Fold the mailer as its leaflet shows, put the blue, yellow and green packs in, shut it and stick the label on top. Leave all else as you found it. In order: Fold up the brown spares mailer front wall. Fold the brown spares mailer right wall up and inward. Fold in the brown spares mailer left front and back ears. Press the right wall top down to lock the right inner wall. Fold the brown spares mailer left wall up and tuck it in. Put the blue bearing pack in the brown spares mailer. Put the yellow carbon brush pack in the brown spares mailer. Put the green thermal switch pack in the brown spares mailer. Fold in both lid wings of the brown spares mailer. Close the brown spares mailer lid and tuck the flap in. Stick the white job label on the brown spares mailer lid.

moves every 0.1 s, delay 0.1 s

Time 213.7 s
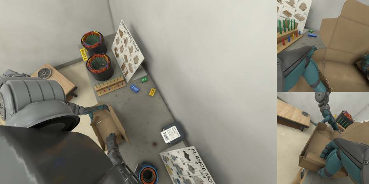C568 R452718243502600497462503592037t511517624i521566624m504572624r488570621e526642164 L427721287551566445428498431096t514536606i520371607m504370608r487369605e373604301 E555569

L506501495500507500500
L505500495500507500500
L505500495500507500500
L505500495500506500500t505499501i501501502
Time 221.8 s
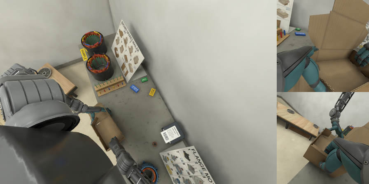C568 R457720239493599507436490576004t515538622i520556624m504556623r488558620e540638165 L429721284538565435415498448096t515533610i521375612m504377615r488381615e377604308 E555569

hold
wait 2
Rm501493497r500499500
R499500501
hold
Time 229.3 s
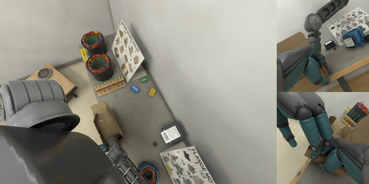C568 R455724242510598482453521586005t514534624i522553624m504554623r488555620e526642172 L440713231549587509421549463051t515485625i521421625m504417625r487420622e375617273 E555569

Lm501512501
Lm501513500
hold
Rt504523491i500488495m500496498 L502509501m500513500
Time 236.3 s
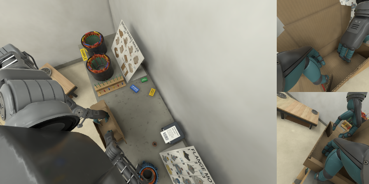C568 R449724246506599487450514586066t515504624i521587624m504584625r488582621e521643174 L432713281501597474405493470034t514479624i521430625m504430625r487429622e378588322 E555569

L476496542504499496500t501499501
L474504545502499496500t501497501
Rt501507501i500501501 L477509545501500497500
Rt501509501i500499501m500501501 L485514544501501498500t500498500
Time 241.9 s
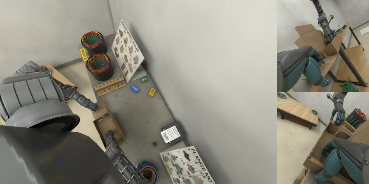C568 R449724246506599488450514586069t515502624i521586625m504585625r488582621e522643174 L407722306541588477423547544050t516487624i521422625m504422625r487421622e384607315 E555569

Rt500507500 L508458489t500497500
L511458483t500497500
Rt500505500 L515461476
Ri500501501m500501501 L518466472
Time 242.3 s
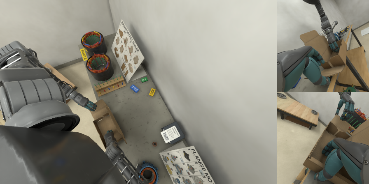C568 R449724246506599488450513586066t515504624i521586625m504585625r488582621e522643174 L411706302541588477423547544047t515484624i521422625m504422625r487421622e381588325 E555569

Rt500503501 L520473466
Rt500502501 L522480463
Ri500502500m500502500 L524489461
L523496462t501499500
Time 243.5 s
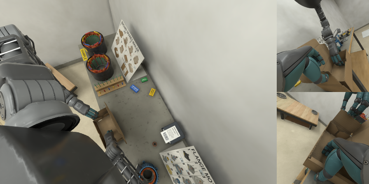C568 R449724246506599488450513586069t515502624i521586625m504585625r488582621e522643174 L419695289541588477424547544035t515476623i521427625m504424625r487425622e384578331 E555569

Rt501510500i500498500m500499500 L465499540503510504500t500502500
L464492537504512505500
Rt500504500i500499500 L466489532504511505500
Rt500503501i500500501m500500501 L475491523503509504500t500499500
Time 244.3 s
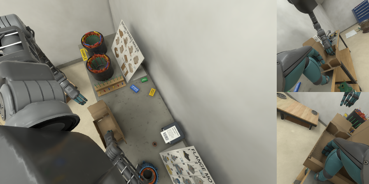C568 R449724246506599488450513586068t515503624i521586625m504585625r488582621e522643174 L398693312529592475431538561042t515482624i521425625m504425625r487425622e388573336 E555569

hold
hold
hold
Ri500502500 L501500499
Rt500502500
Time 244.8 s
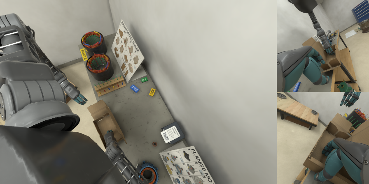C568 R449724247506599488450513586067t515503624i521586625m504585625r488582621e522643174 L398693312528593476430537561042t515482624i521425625m504425625r487425622e389572336 E555569

hold
hold
Rt500502501 L499513505501503500500
L498527510501507501500
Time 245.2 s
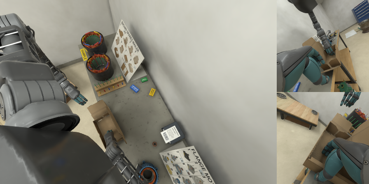C568 R449724247506599488450513586067t515503624i521586625m504585625r488582621e522643174 L398693312528593476430537561042t515482624i521425625m504425625r487425622e389572337 E555569

L498539510502508502500
L500541507502507502500
Rt500505501 L509533497501506501500
Rt501507501i500501501 L520520487501506501500
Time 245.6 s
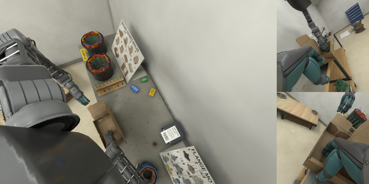C568 R449724246506599488450514586070t515501624i521586625m504585625r488582621e522643174 L397707315524594475436535569042t515482624i521425625m504425625r487425622e384585329 E555569

Rt501508501i500500501m500501501 L529502481501507501500
Rt501509501i500499501m500500501 L535488479502509502500
Rt500509500 L536482477504510503500
L536483474504509503500
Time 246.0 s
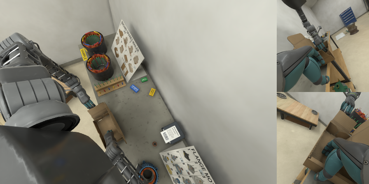C568 R449724246506599488450513586068t515503624i520586625m504586625r488582621e522643174 L408710308520594474443533575042t515482624i521425625m504425625r487425622e385585331 E555569

L533486471503507502500m500499501
Rt500504500 L530489471503505502500
Rt500502500i500500501m500501500 L524495471
L520501472
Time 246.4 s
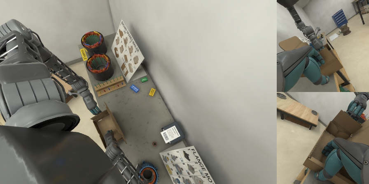C568 R449724246506599488450513586065t515506624i520586625m504585625r488582621e522643174 L421704297514596478450526583042t515482624i521425625m504425626r487425622e389578335 E555569

Rt500502501i500501501 L515510475501500501500m500498500
Rt500502501 L513517479503500502500
Ri501502500 L509522484508500505500m500497500
L506522489513500508500i501496500
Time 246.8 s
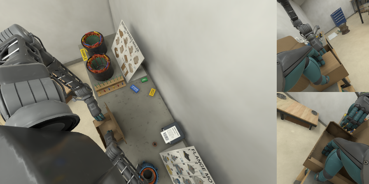C568 R449724246505599488450513586068t515503624i520585625m504586625r488582621e522643174 L428707287512597480451523584040t515482624i521428625m504426625r487425622e387583333 E555569

L504516495513500508500i501497500
L502510498511500506500i500499500
L500507499509500506500
L500506500508500505500i500501500
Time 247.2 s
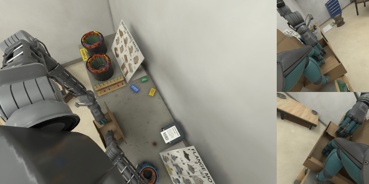C568 R449724247506599488450513586069t515502624i521586625m504586624r488582621e522643174 L429714284503600497449504586043t515482624i521424625m504424625r487425622e389587333 E555569

Ri500502501 L501504501506500503500
Lm500500501
Rt500503501
Lm500501501
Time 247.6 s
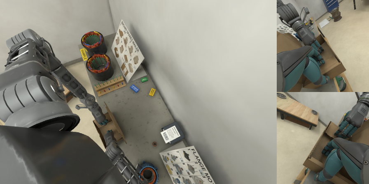C568 R449724247506599488450513586069t515502624i520586625m504586624r488582621e522643174 L429715285498600505449495586043t515482624i521424625m504423625r487425622e392587335 E555569

Rt500506501i501501501
Rt501511500i500498500m500499500 Lt500496500i500504500r500506500
Rt501515500i500496500m500497500 L499505502m500500499
Rt501515500i500495501 L499510504500501500500t500496500i500504500r500506500
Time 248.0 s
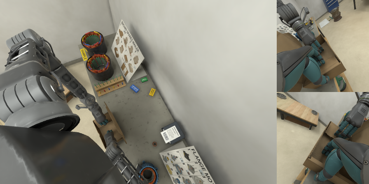C568 R449724246505599488450513586068t515503624i521586625m504586625r488582621e522643174 L429715285498600505449495586041t515481624i521425625m504423626r487426622e392587335 E555569

Rt500509501i500497501m500498501 L499513504500502500500t500496499m500503499r500502500
Rt500505501i500498501m500500501 L499513505500503500500t500494499
Rt500502500m500502500 L499509504i500502500m500504500r500501499
Rt500502500i500499500 L499505503499501500500t500496500i499503500r500502499
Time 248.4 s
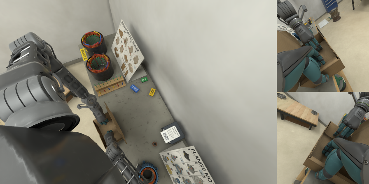C568 R449724246505599488450513586063t515507624i520587625m504584625r488582621e522643174 L429719286498600505451495587035t515477624i521428625m504426625r487431622e392591334 E555569

Rt500501500 Lt500497500i499504499m500502500
Ri501501501 L499501502499501500500t500495499i500505499m500502500
Rt500501501m500502501 Lt500495499i500505499m500503500
L500500502t500494499i500505499
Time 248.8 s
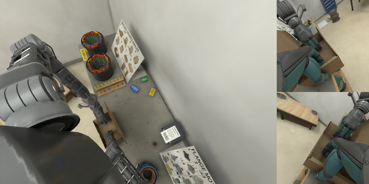C568 R449724246505599488450513586066t515505624i520587625m504584624r488582621e522643174 L429720286499600504452496588030t515474624i521430625m504429625r487433621e392592333 E555569

L500500502499501499500t500494499i500506499m500502500
Rt500503500 Lt500492499i500507499m500503500
Rt500507500i500499500m500501500 L500500502499501499500t500491498i500508498m500503499
Rt500509500 L501500502499501500500t500490498i499509498m500504499
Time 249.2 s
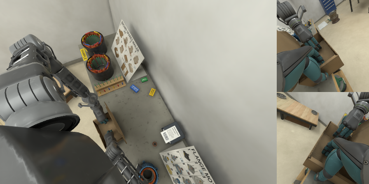C568 R449724247506599488450513586068t515502624i521586625m504585625r488582621e522643174 L429720287499600502453498588025t516472623i521432625m504431625r487433621e392592333 E555569

Rt500507500 L501500501499501500500t500489497i499509498r500501500
Rt500504501i500500501 L501500501499501499500t500489497m500503499
Rt500502501 L501500501499501499500t499487496i500508498m500503499
Rt500502501i500501501m500502501 L502500501499501499500t499486496i500509498r500501500
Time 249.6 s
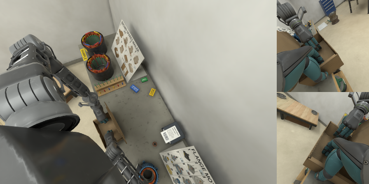C568 R449724246506599488450513586065t515505624i521586625m504585624r488582621e522643174 L429720287500600501455499589020t516469623i521435625m504434624r487434621e391592333 E555569

L502500501t499485495i500510497m500503499
Rt500503500 L502500501499501500500t499484495i500512497m500504499r500502500
L502500502499501500500t499483494
L502499502499501499500t499482494i499513496m500504499r500502500
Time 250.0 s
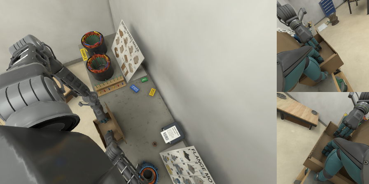C568 R449724246506599488450513586068t515503624i520586625m504585625r488582621e522643174 L429720288500600500456500590018t516468623i521435625m504435624r487435621e391592333 E555569

L502500502499501499500t499481494i499514496m500505499r500502500
L502500502499501499500t499480493i499515495
Lt499479492i499516495m500506498r500502500
L503500502t499477492i499517495m500506498r500502500
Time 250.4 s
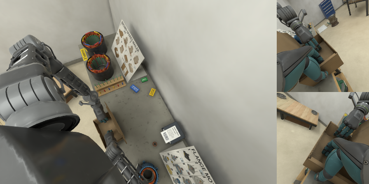C568 R449724247506599488450513586067t515503624i520586625m504584625r488582621e522643174 L429720288501600498457502590017t517468623i521436625m504436624r487437621e391592332 E555569

Ri501502500 L503500502500501499500t499476491m500507498r500503499
Rt500502500 Lt499475490i499518494
hold
L503500502500500500500t499473489i499519493m500508497
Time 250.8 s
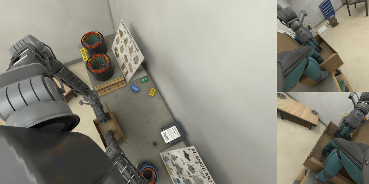C568 R449724247506599488450513586067t515503624i520586625m504585625r488582621e522643174 L430720288502600497458503591016t517467623i521436625m504437625r487439621e391592332 E555569

R504512496
Rt500502501 Lt499472487i499520492m501508496r501502500
hold
hold
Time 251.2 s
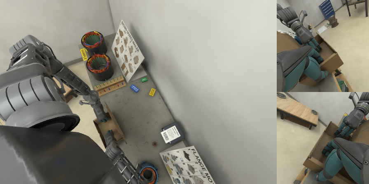C568 R449724247506599488450513586068t515503624i520586624m504584624r488582621e522643174 L430720288501600497458503591015t517467624i521436625m504437625r487439621e391592332 E555569

hold
Rt500504500 Lt498473488r500503499
Rt500505500
Rt500506501i501501501
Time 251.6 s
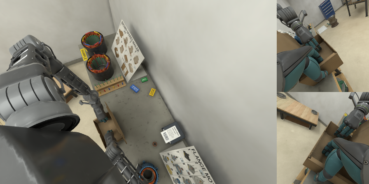C568 R449724247506599488450513586069t515501624i520586624m504584624r488582621e522643174 L430720288501600497458503591013t516466623i521438625m505438624r488440621e391592332 E555569

Rt500504501
L503499499t499474489m500506499
Ri501502501
Lt500476489i499514495m500504499r500501500
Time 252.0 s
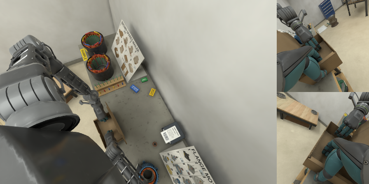C568 R449724247506599488451513586069t515502624i520586625m504584625r488582621e522643174 L429721289501600498458503591004t515462622i521443623m505443622r488442620e391592332 E555569

Lt500475489
R503510496 Lm500504498r500501500
R503503496e501500507 Li500515494r500501500
R503493496t500505500i501501500e504499506
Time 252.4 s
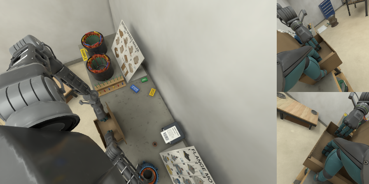C568 R449724247506599488451513586069t515502624i520586625m504584625r488582621e522643174 L429720289501600498458503591004t515462622i520443624m505443623r488443620e391592332 E555569

R503477498t500506500i501499500m500500501e507498503 Lr500501500
R502463501t500510500i500495500m500498500e509497501 L504499498
R502456503t499500500i500500501m500501500r500506500e511497501 L515500500500502500500
R504459503501503500500i500501500e509498497 L527500499500503500500m500505498r500503499
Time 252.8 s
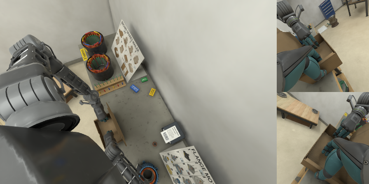C568 R450716245508599485451517585063t516508624i521586625m504586626r488582621e525642174 L431720288502600497458503591004t514461622i520443624m505442623r488443621e391592333 E555569

R504474502503506501500 L525500498500503500500
hold
Rt500501500 Li500513495
R499500502
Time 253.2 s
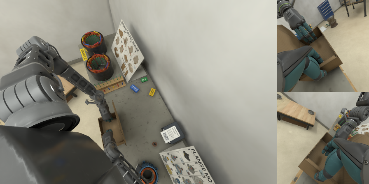C568 R452705246507599487455515588068t515504624i521587625m504587626r488588621e527642172 L439720288502600497461503592004t513463623i520444624m504443623r488443621e395595334 E555569

Rt500502500
R500500500t500503500 L501501500
Rt500504500
Lt503474488m500504499r500504499
